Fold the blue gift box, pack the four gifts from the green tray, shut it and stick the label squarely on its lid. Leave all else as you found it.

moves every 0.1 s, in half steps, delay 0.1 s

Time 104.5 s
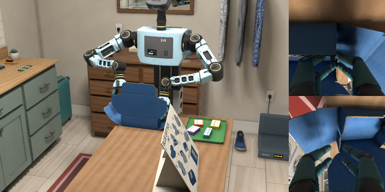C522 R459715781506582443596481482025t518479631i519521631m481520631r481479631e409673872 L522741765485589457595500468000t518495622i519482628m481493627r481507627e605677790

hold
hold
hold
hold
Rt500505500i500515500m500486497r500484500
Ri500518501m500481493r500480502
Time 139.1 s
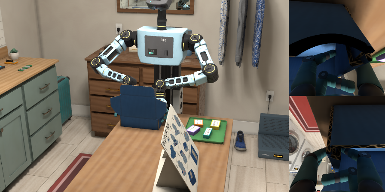C522 R467740775485582444597500474007t519488630i519511628m481481582r481451631e421686858 L520741760494581442598493480004t516512630i519491625m481522577r481548631e597679788

L498510501506512518500
L498502501507514519500
L497498499506512518500i500504498m500500509
L497496499504508514500
L496496500503506510500
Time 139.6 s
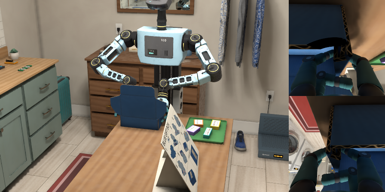C522 R467740775485582444597500474007t519488630i519511628m481481581r481451631e421686859 L520740760482582445596502472005t517513631i519491625m481520583r481548631e604677789

L496498500502504508500m500502505
Lm500503504
L496506500501500502500m500503502
L494514501499498498500
L494520501500496496500
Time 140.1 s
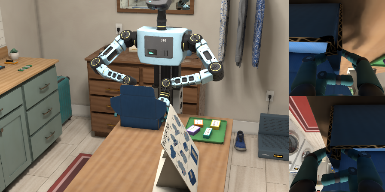C522 R467740775485582444597500474007t519488630i519511628m481481581r481451631e421686859 L520740760478582446595506470005t517513631i519491625m481523587r481548631e605676790

L495524503499494494500m500498498
L495528503499492491500m500496497
L495532503499492491500m500494500
L495532503498494492500m500494505
L495532503499494494500m500494511
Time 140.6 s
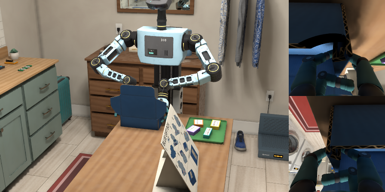C522 R467740775485582444597500474007t519488630i519511628m481481581r481451631e421685858 L520741759486582444597500475004t517512630i519491624m481521579r481548631e601678789

Lm500494514
L494528501
L494520501501502502500
L494512501502504503500
L494510501
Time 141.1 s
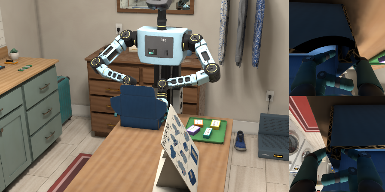C522 R467740775485582444597500474007t519488630i519511628m481481581r481451631e421686858 L520741760488582444597498476004t517512630i519491625m481520580r481548631e601678789

L494512501502502503500
Lm500504503
Lm500506500
L494512501500500500500m500507499
Li500503498m500507498
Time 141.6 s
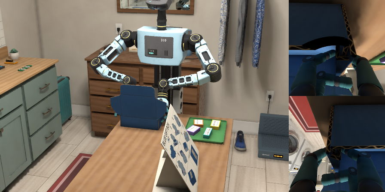C522 R467740775485582444597500474007t519488630i519511628m481481581r481451631e421686858 L520740760486582444597499475005t517513630i519492625m481521582r481548631e601678789

Lm500505501
Lt500517500i500490500m500502505
Lt500519499m500497510
Lt500518498i500490500m500494510
L500512500t500511499i500488500m500494507
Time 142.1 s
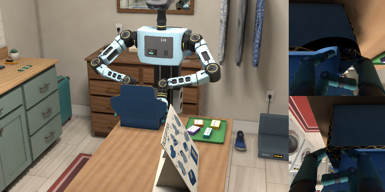C522 R467740775485582444597500474007t519488630i519511628m481481581r481451631e421686858 L519741760486582444597499474022t517524630i519486624m481526581r481548631e601678789

Lt500501501i500487501m500493505
Lt500497502i500489501m500493504
Lm500494506
Lt500497500i500497500m500494510
Li500499500m500496512
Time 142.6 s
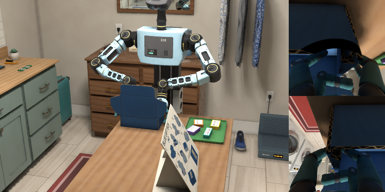C522 R467740775485582444597500474007t519488630i519511628m481481581r481451631e421686858 L519741760485582444597500475043t517530631i519470625m481519581r481548631e601678789

Lt500499500m500498510
Lm500501507
Lm500504503
Lm500506501
Lm500507499
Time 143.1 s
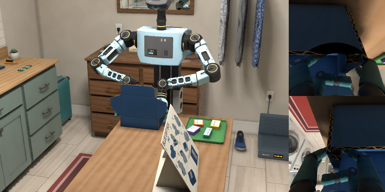C522 R467740775485582444597500474007t519488630i519511628m481481582r481451631e421686858 L518741760485582444597500474042t517529631i519470625m481520585r481548631e600679789

Rt500491500i500508500m500497504 Lm500506499
Rt500480500i500509499m500496503 Lm500505500
Rt500481499i500508497m500495501 Lm500502501
Rt500484499i500511499m500496503 Lm500500502
Rt500497501i500512501m500498506 Lm500498503
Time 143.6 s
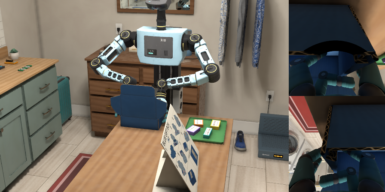C522 R467740775485582445597500474030t519472630i519519627m481478578r481451631e422686858 L518741760486582444597499474042t517529631i519470625m481524583r481548631e600679789

Rt500503501i500509502m500501510 Lm500496504
Rt500505501m500504513 Lm500496505
Rt500504500m500505515 Lm500497506
Rm500506515 Lm500498507
Lm500500507
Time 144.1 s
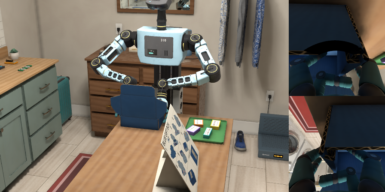C522 R467740775485582445596500474041t519472631i519529628m481478580r481451631e422686858 L519741760486582444597499475042t517529631i519470625m481519583r481548631e600678789

Rm500506514 Lm500502505
Rm500506514 Lm500504503
Lm500504502
Lm500504502
Rm500503511 Lm500503503
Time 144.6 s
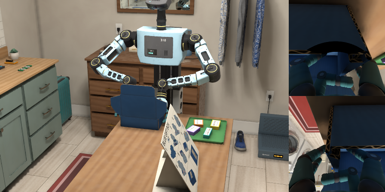C522 R467739775485582444596500474041t519472631i519529628m481480582r481451631e421686858 L518741760486582444597500474042t517529631i519470625m481522584r481548631e600678789

R501496497m500502510 L508486498m500502504
R499450494m500500508 L510442497m500500505
R493410500505498497500m500499507 L519402500508500502500m500498504
R483384519516496491500m500498502 L530382515522502501500t501500500i500500502m500497499e546434487
R469392551534494482500i500499500m500498497 L554392536539504500500t501501500i500502503m500498497
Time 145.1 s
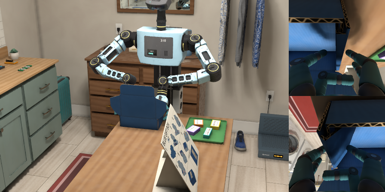C522 R467733774486582445597499474041t519473631i519530628m481481590r481451631e420684858 L519733759486582445597500475042t517529631i519470625m481523588r481548631e603676788

R456408579552492474500m500499495 L574408551558506496500t501501500i500503503
R460432577552492474500t500499500i500499501 L573434550557506499500i500501503m500500498
R475460552537494480500t500498500i500500502 L550460533541504499500i500499503
Lt501500500
R497498506i500500502
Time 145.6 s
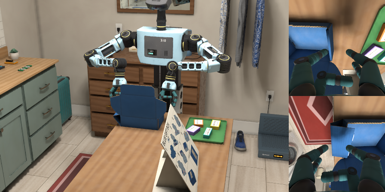C522 R460715787502596471597491477042t519471631i519530629m481479585r481451631e411673862 L532715768484596475596509473043t518529631i519470630m481521585r481548631e617663790

R498502504503500501500
Ri500500501
hold
hold
hold
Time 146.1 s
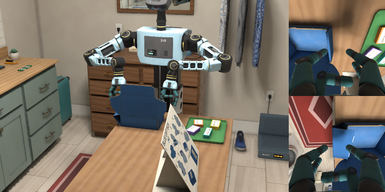C522 R460715788502596473597492477043t519471631i519530631m481479585r481451631e411672862 L532715768485596477596509473043t519529631i519470631m481521585r481548631e617663790

hold
L500502504
hold
hold
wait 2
Rt500508500i500510500
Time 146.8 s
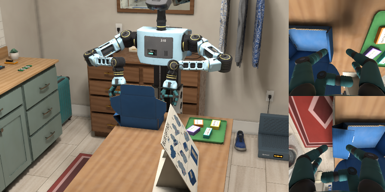C522 R460715788502596473597492477043t519471631i519530631m481479585r481451631e411672862 L532715769485596477596508473043t519529631i519470631m481521585r481548631e617663790

Rt500514500i500514500
Ri500513500
L501502502
hold
hold
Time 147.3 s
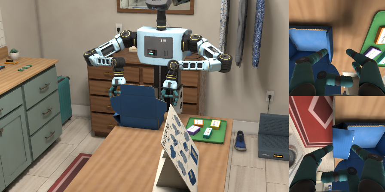C522 R460715788502596473597492477043t519485631i519544631m481479585r481451631e411672862 L532715769485596477596508473043t519529631i519470631m481521585r481548631e617663790

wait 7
R490508492487494487500 L451508496520502507500t500496500i500510500m500472540r500488500
R480516482475486473500 L403514492538504513500m500458546r500487500
R468522473464480463500 L365526491547506516500t500496500i500504500r500488500
R460524468459478462500 L356538497544506516500t500496500i500503500r500488500
R462522467456478461500 L370566507530504512500t500496500r500488500
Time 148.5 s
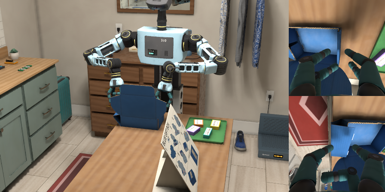C522 R458717785514592464596479484043t519485631i519544631m481479585r481451631e409672869 L521717768480598493595517473032t519526631i519478631m481490626r481537631e606666786

R465522467456480461500 L394594516t500496500r500488500
R467522468458480460500 L432624519t500498500i500503500m500503500r500497500e430546507
R467526468459482462500 L466636513t500490497i500516495m500516495r500486496e455544515
R482550473468488473500 L490616506t500498499i500503499m500503499r500496499
R505570481 L499582503t500492498i500511496m500509496r500485496
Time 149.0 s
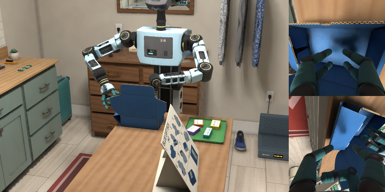C522 R451721778545570445587452509043t519485631i519544631m481479585r481451631e407673881 L500736770476597507593525475020t519519630i519483630m481485630r481524631e587676785

R533564485493500500500 L504544502t500505502i500492503m500491503r500501502
R554538489501506509500
R566514494506514522500 L504508502i500491503m500491503
R566506498509524534500t500500501 Lt500507502r500506502
R557506501512534548500t499500501 Lt500507502r500507502
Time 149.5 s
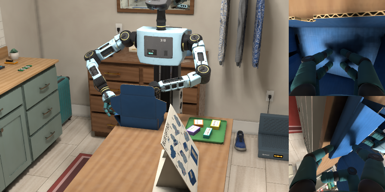C522 R458731774544567441587453511044t519484631i519544631m481479585r481451631e411679877 L499745770475597506593526475019t519516629i519480631m481481631r481516630e586679786

R541508503512542556500t499501501 Lt500508503r500508503
R530510503513544557500t499502500 Lt500509503r500508503
R522512506511542554500i500498500 Lt500510503r500509503
R517516506510534545500t500503499i500496501
R512518505507526535500t501502498i500494501 Lt499510502r500510502
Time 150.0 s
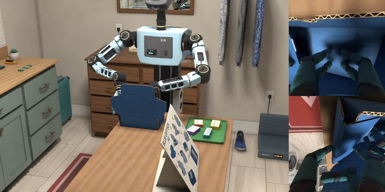C522 R465733775501581441598487483045t518485632i519546631m481479585r481451631e419688867 L499745770475597506593526474021t519517630i519479631m481480631r481518630e585679786

R508514502506516522500t502501497i500493501 Lt499511503
R504510502t502499498 Lr500511502
Rt500498500 Lt500512503
Rt499498502i500499500 Lr500511502
Ri500501500 Lt500512502
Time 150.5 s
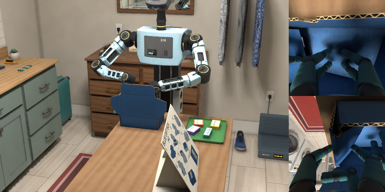C522 R466735776486582444597499474040t520486629i519542632m481479585r481451631e422690863 L499745770475597506593526475022t518518631i519479631m481480631r481519631e585679786

Ri500503499 Lt500513502
Rt500503501i500489500
Rt500503500i500482500 Lr500510502
hold
hold
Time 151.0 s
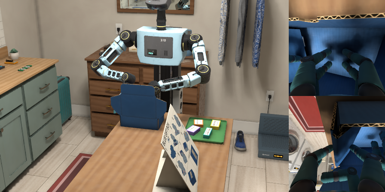C522 R466735776485582444597499474031t519487631i519534632m481479585r481451631e423690863 L499745770475597506593526475025t518521631i519479631m481480631r481521631e585679786

hold
Lr500509503
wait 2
Lt500510503
Lr500509502
hold
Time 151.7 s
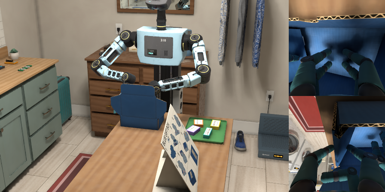C522 R466735776485582444597500474027t519487631i519531632m481479585r481451631e423690863 L499745770475597506593526475026t518521631i519479631m481480631r481521632e585679786

Lr500508502
Lt501510502
hold
R503504501500498500500 Lt501509502
R506514499498494492500
R510524497495488484500 Lr500508501
R508530498495490484500
R505526497t500501500 Lr500507501
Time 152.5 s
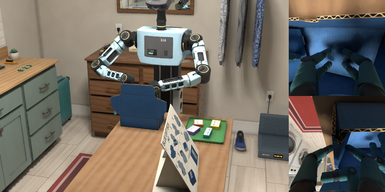C522 R467737775493582443597493478025t519486631i519527631m481479585r481451631e421690865 L499745770475597506593525475026t519521632i519479631m481480631r481522632e585679786

R504522500t500502500
R504518500501500502500t500504499i500496499 Lt500508501
R504518500503502505500t500505499i500493499 Lr500506501
R504522500502504508500t500507498i500491498
R504524500502506508500t500508498i500490498m500499504 Lr500506501
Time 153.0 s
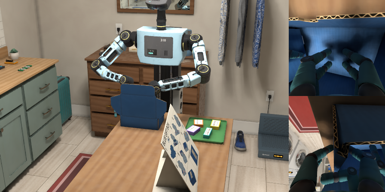C522 R467739775493582443597493479021t519486632i519524631m481479582r481451631e422690865 L499745770475597506593525474025t519521631i519479631m481480631r481522631e585679786

R504526500501506506500 Lt500508502
R504528502503506505500 Lr500505502
R504530502501506506500t500501499i500495499m500500505
R504530502501506506500t500503499i500493498m500500509
R504532502501506506500t501504498i500492498m500501510 Lt500508502
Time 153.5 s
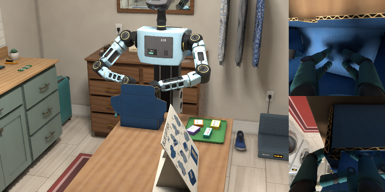C522 R467740775486582444597499475014t518485632i519516629m481478578r481451631e425692862 L499745770475597506593526474025t519521631i519479631m481480631r481521631e585679786

R502532503501506506500t501507497i500493498m500504513
R502532503501506506500t501509496m500505515
R502532503t501511496m500505515
Lr500505501
R502532503501502502500
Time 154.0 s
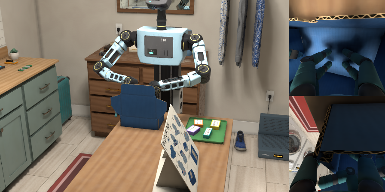C522 R467740775482582445596503472013t519486631i519516629m481478577r481451631e426693861 L499745770475597506593525474025t519521631i519479631m481480631r481521631e585679786

R501504497500500500500 L501504497500500500500
hold
R501504497 Lr500504501
Rt499502500m500501510 Lr500503501
Rt497502500m500501509 Lt500505502r500501501
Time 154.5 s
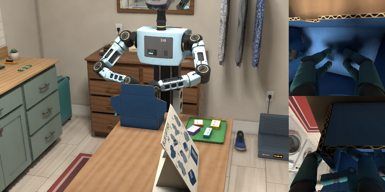C522 R467740775482582445596503472014t520487631i519516630m481479582r481451631e426693861 L499744770475597506593525474028t519523632i519479631m481480631r481524632e585679786

R502508499499500498500t497503500
R502508499499496494500t497506499m500501510 Lt499503501r500499500
R503506501497492488500t499507498m500502510
R503504501496490486500t501509496m500503510 Lr500498499
R502504499497490488500 Lt500503500r500498499
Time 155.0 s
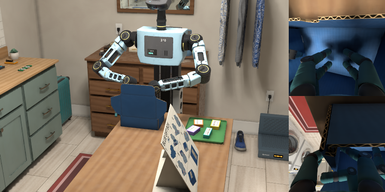C522 R467739775488582444597497475013t517485633i519514629m481479585r481451631e424692863 L499744770475597506593525475027t518523632i519479631m481480631r481523632e585679786

R502504499498492489500 Lt500502500r500498499
R502504499
R502504499500498496500 Lt500501500r500499500
hold
hold
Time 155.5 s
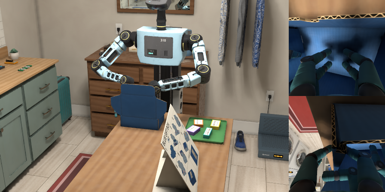C522 R467739775493582442597493479013t518485632i519514629m481480588r481451631e422691865 L499744770476597506593525475027t519523631i519479631m481480631r481521631e585679786

R504504500501502502500 Lt499500500
R504502500501506506500 Lt499500500
R504500500502506508500
R504500500502506508500 Lt500499500
R504500500t501503499m500497492
Rt501503499m500497487
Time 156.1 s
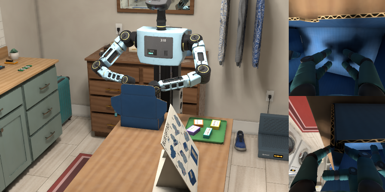C522 R467739774488582443597497476011t518487631i519514629m481480589r481451631e424692863 L499745770476597506593525474026t518522631i519479631m481480631r481521631e585679786

Rm500496486
R503500501t501506498m500499496
Rt501507497m500501504 Lt501499501
Rt500508497m500502507
hold
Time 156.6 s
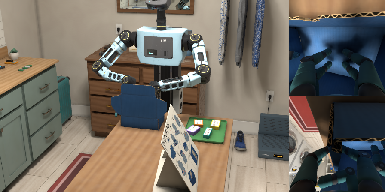C522 R467739774488582444597498475008t519487631i519512629m481477579r481451631e424692863 L499745770476597506593525474025t518521631i519479631m481480631r481521631e586679786

hold
hold
R503508501499500498500
R501514502499498494500 Lt500501500
R501520502
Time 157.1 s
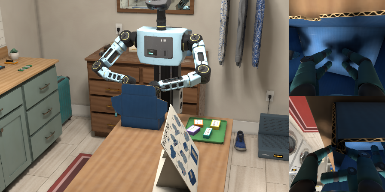C522 R467739774488582444597497475006t519489631i519511628m481479584r481451631e424692863 L499745770476597506593525474024t519520632i519479631m481480631r481521631e586679786

R501524502501498497500t499498501
R503528501501502502500t499497501m500499502 Lt499501500
R503532501503504505500t499497501i500497499m500499505
R500532504502506508500t499500501i500495498
R500532504503506510500t500503500m500501510 Lt500502500
